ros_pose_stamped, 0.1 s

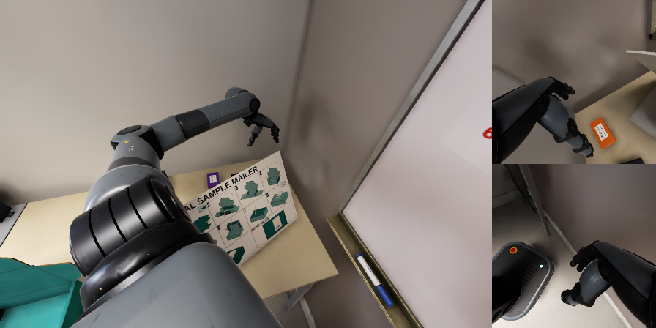R 196 -286 726, -52 22 -83, 85 3 -53, 52, tips 17 12 124, 27 80 125, 6 81 125, -16 81 121. L 569 504 1071, -2 0 -100, -94 34 2, 96, tips 17 13 122, 29 -106 124, 6 -107 124, -18 -107 121. Base. Head 50 45. Camera 103 62 1576, 45 54 -71, 77 -64 0
right_pose: {position: {x: 0.1960, y: -0.2858, z: 0.7260}, orientation: {x: -0.687, y: -0.663, z: 0.116, w: 0.272}}
right_gripper: {position: 0.0517}
right_thumb: {thumb_x: 0.0166, thumb_y: 0.0125, thumb_z: 0.1236}
right_index: {index_x: 0.0266, index_y: 0.0804, index_z: 0.1250}
right_middle: {middle_x: 0.0056, middle_y: 0.0809, middle_z: 0.1245}
right_ring: {ring_x: -0.0156, ring_y: 0.0809, ring_z: 0.1209}
left_pose: {position: {x: 0.5689, y: 0.5045, z: 1.0714}, orientation: {x: 0.575, y: -0.818, z: -0.005, w: 0.010}}
left_gripper: {position: 0.0960}
left_thumb: {thumb_x: 0.0165, thumb_y: 0.0132, thumb_z: 0.1217}
left_index: {index_x: 0.0290, index_y: -0.1058, index_z: 0.1235}
left_middle: {middle_x: 0.0056, middle_y: -0.1068, middle_z: 0.1245}
left_ring: {ring_x: -0.0180, ring_y: -0.1071, ring_z: 0.1211}
base: {forward: 0.0000, left: 0.0000, turn_left: 0.000}
head: {pan: 0.873, tilt: 0.787}

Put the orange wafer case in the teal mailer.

right_pose: {position: {x: 0.1957, y: -0.2858, z: 0.7261}, orientation: {x: -0.687, y: -0.663, z: 0.116, w: 0.272}}
right_gripper: {position: 0.0520}
right_thumb: {thumb_x: 0.0166, thumb_y: 0.0126, thumb_z: 0.1236}
right_index: {index_x: 0.0264, index_y: 0.0801, index_z: 0.1250}
right_middle: {middle_x: 0.0056, middle_y: 0.0805, middle_z: 0.1245}
right_ring: {ring_x: -0.0154, ring_y: 0.0805, ring_z: 0.1209}
left_pose: {position: {x: 0.5708, y: 0.5033, z: 1.0193}, orientation: {x: 0.578, y: -0.816, z: -0.001, w: 0.004}}
left_thumb: {thumb_x: 0.0166, thumb_y: 0.0134, thumb_z: 0.1216}
left_index: {index_x: 0.0292, index_y: -0.1058, index_z: 0.1236}
left_middle: {middle_x: 0.0056, middle_y: -0.1069, middle_z: 0.1244}
left_ring: {ring_x: -0.0181, ring_y: -0.1064, ring_z: 0.1210}
base: {forward: 0.0003, left: 0.0000, turn_left: 0.000}
